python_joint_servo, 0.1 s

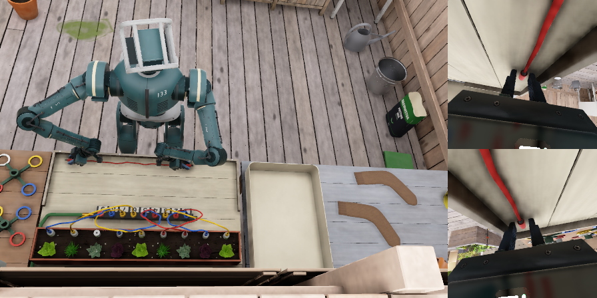R joints 68 59 -127 126 38 -96 -3, 232 -379 17, 0 -64 -77, 100 0 0, 27. L joints 72 17 -130 116 66 -99 22, 237 202 16, 1 65 -76, -100 1 0, 25. Torso joints 457. Base. Camera 1037 92 1775, -45 15 -88, 3 99 16
right.servo_j([1.184, 1.031, -2.225, 2.195, 0.667, -1.676, -0.049])
right.gripper.move(0.027)
left.servo_j([1.262, 0.302, -2.260, 2.030, 1.160, -1.724, 0.390])
left.gripper.move(0.025)
torso.move(0.457)
base.move(0.000, 0.000, 0.000)

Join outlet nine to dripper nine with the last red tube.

right.gripper.move(0.000)
left.gripper.move(0.000)
